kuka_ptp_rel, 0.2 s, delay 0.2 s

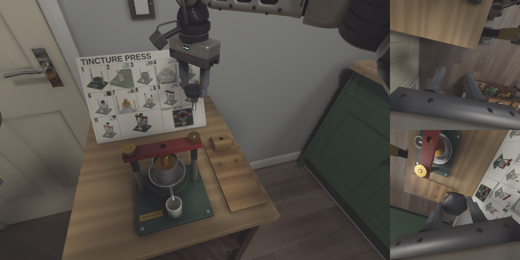R joints 108 23 -104 70 -72 89 -79, 536 -130 1066, 0 0 -100, 82 57 0, 51. L joints 101 69 -95 120 -84 92 -40, 370 284 1017, 0 0 -100, -100 0 0, 44. Torso joints 438. Base. Camera 120 -21 1317, 71 -19 -68, -26 -97 0

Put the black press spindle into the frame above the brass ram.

R: PTP_REL {A1 -0.05, A2 -1.01, A3 2.04, A4 3.35, A5 -0.47, A6 0.67, A7 -10.63}
R: GRIP(42.6)
